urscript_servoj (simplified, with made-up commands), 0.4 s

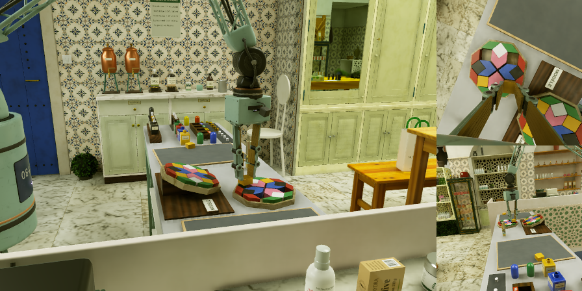R joints 4 50 106 -1 24 70, 787 -56 826, 0 0 -100, -96 -29 1, 34. Torso joints 165. Camera 449 -1046 1204, 23 93 -27, 97 -24 1
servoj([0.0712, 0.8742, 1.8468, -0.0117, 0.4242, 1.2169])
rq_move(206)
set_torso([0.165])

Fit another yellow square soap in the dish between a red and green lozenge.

servoj([0.0712, 0.8876, 1.8464, -0.0105, 0.4112, 1.2162])
rq_move(254)
